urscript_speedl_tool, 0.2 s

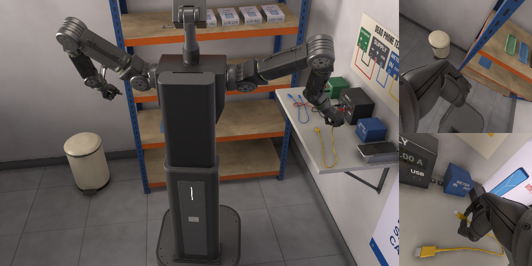R 558 963 1289, 10 99 7, 88 -5 -48, 3, tips 14 28 90, 15 48 92, 5 38 53, -9 35 47, -18 35 43. L -424 912 1539, 80 57 17, 55 -60 -58, 0, tips 18 -37 68, 15 -40 105, 5 -37 63, -8 -33 56, -19 -32 50. Base. Camera 1026, -2 60 80, 100 4 0

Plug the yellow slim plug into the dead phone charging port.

speedl(in_tool([-0.092, 0.047, -0.034, -0.10, 0.17, 0.67]), a=5) # right
rq_move(255) # right
set_thumb([0.000, 0.000, 0.000]) # right
set_index([0.000, 0.000, 0.000]) # right
set_middle([0.000, 0.000, 0.000]) # right
set_ring([0.000, 0.000, 0.000]) # right
set_little([0.000, 0.000, 0.000]) # right
speedl(in_tool([0.000, 0.000, 0.000, 0.00, 0.00, 0.00]), a=5) # left
rq_move(255) # left
set_thumb([0.000, 0.000, 0.000]) # left
set_index([0.000, 0.000, 0.000]) # left
set_middle([0.000, 0.000, 0.000]) # left
set_ring([0.000, 0.000, 0.000]) # left
set_little([0.000, 0.000, 0.000]) # left
set_base([0.000, 0.000, 0.00])
